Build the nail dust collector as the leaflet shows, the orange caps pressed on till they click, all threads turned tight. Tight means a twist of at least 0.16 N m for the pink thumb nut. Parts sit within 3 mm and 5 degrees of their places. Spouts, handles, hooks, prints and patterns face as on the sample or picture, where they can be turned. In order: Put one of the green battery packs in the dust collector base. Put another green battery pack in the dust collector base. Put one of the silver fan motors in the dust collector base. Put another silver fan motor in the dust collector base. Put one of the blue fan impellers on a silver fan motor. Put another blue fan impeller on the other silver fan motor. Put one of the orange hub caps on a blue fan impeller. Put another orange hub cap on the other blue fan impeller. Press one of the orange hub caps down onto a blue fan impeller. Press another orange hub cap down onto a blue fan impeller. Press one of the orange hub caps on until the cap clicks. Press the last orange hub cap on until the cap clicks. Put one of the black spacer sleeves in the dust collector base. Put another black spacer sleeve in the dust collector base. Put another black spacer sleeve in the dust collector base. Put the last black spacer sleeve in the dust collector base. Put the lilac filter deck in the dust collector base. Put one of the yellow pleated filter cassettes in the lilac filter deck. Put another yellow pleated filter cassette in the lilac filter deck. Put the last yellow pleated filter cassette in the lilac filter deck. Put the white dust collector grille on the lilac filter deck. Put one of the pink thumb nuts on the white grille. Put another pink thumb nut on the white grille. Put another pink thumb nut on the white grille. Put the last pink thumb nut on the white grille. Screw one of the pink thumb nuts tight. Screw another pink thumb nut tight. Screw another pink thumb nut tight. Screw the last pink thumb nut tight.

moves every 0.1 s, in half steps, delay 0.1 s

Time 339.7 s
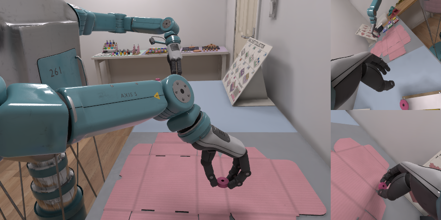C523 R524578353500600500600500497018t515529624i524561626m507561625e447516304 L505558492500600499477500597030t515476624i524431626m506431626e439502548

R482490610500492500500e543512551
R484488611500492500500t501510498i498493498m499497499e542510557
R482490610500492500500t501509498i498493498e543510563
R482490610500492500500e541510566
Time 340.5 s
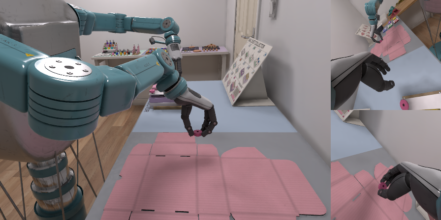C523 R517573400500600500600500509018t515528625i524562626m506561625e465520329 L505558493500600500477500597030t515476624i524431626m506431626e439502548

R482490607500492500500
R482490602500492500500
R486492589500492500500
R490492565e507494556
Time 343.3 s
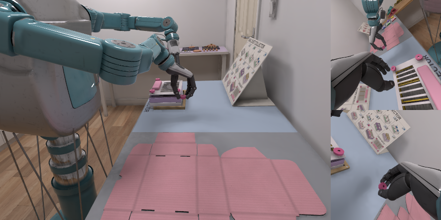C523 R512570470500600500599500517018t514528624i524561626m506562626e471520390 L505558529500600500477500597030t515476624i524431626m506431626e439502582

B492567501
B492568500
B493568500
Rt502509498m500497498 B493567500
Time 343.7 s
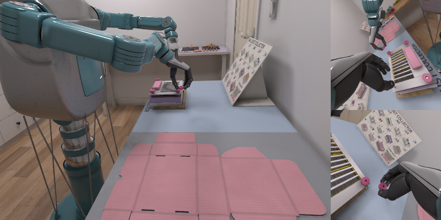C523 R511570500500600500599500517018t514528624i524561626m506562626e471520420 L504558560500600499477501597030t515476624i524431626m506431626e439502611

B493566500
B493563500
B494559500
B495554500
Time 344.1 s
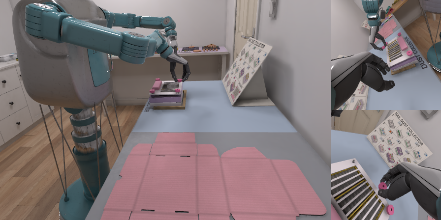C523 R511570529500600500599500517018t514528625i524561626m506561625e471520449 L505558589500600499477501597030t515476624i524431626m506431626e439502641

B495549500
B495543500
B496536500
B497528501
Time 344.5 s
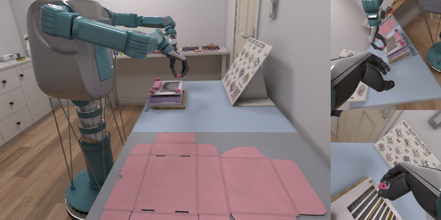C523 R512570551500600500599500517018t514528625i524561626m506561625e471520472 L505558610500600499477501597030t515476624i524431626m506431626e439502664

B498520500
B499512500
hold
hold
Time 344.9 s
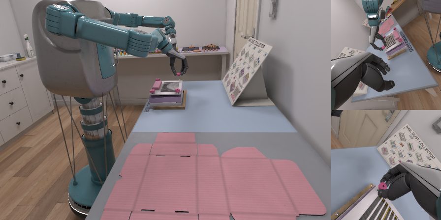C523 R512570559500600500599500517018t514528625i524561626m506561625e471520482 L505558618500600499477501597030t515476624i524431626m506431626e439502673

R499502497 B500500500
R502512497
R502522497
R502518497
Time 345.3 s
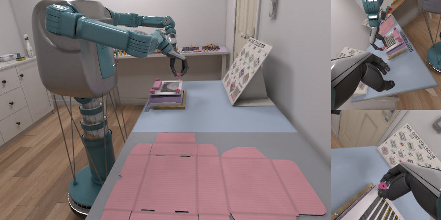C523 R512572558500600500599500517018t514528625i524561626m506561625e471520481 L505558618500600499477501597030t515476624i524431626m506431626e439502673

hold
hold
hold
hold
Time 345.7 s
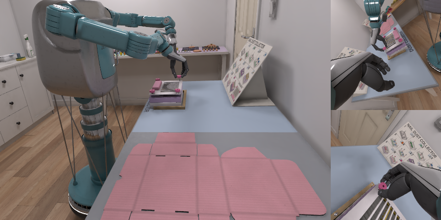C523 R512573558500600500599500517018t514528625i524561626m506561625e470522481 L505558618500600499477501597030t515476624i524431626m506431626e439502673

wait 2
R501504498
R502510497
R502512497t502509498m500498500
R500512500
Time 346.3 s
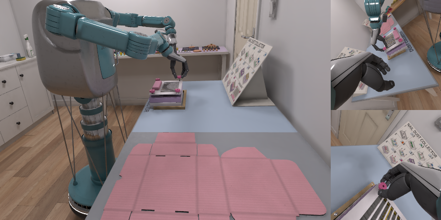C523 R512574557500600500599500517018t514528625i524561626m506561625e470522481 L505558618500600499477501597030t515476624i524431626m506431626e439502673

hold
hold
R500500500
hold
hold
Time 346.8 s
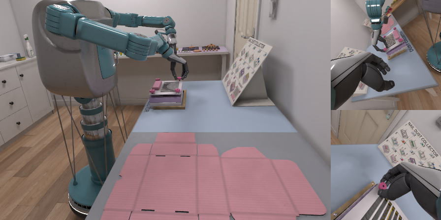C523 R512576557500600500599500517018t515528625i524562626m506562626e470523481 L505558618500600499477501597030t515476624i524431626m506431626e439502673

R500506500
R500510500
R500508500
hold
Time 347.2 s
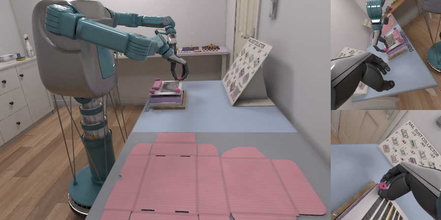C523 R512577557500600500599500517018t515528625i524562626m506562626e470523481 L505558618500600499477501597030t515476624i524431626m506431626e439502673

hold
Rt501504499i500496499m500499499
Rt500499500i500499500m500499500
Ri500501500m500501500
Rt500499500i499502500m500502500
Rt500498500i499502500m500503500
R500500500t500497500i500503500m500503500
Rt500496500i500508499m500506500
Rt500498500i500506499
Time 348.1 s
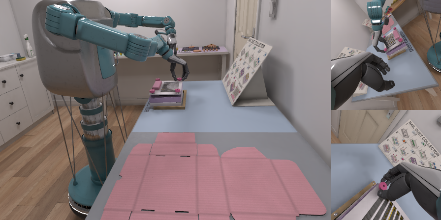C523 R512577557500600500599500517024t515525625i524565626m506565626e470524481 L505558618500600499477501597030t515476624i524431626m506431626e439502673

Ri500503499
R498496499t501501500 L500500496500498500500t500501500i500499500m500499500
R499480490500496500500i500499500 L503504476500490500500
R499466476502490501500t501500500i500501500m501501500 L505508451500480500500
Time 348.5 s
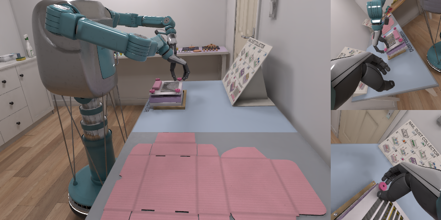C523 R512577557500600500599500517031t515524625i524570625m506570625e470524481 L505558618500600499476500597030t515476624i524430626m506431626e439502673

R496470450502478501500t500499500 L508512432500472500500
R493482429500468500500e492478408 L510514421500466500500
R492490419500464500500e484478398 L510514417500464500500
R491492416500464500500i500499500e476478400 L509512415500464500500
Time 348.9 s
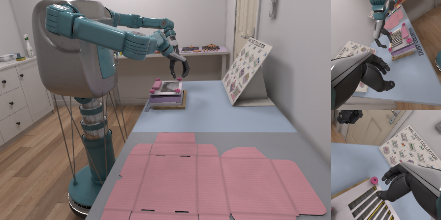C523 R511571548500600501595500531032t515523625i524571625m507570626e469520468 L506561605500600500458500591032t515477624i524430626m506430626e443505672

R491494416500464500500e468478404 L508512417500464500500
R491494416500462500500 L510512417500464500500
R493494417499462502500 L510514417500464500500
R494496416499464502500 L510514417498464499500
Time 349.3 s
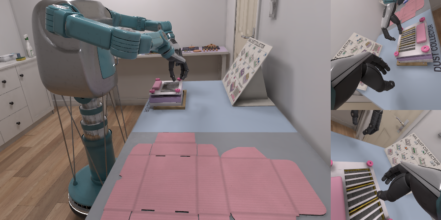C523 R510570530501600501583499556032t515523625i524570625m507570626e463515448 L508563587500600501436499577032t515477624i524430626m506430626e453509665

R493496415499464502500 L511514419498464499500
R491496421500464500500 L511512419500464500500
R494506442500474500500 L511512419500464500500
R498518466500480500500 L509514423500466500500e550532421
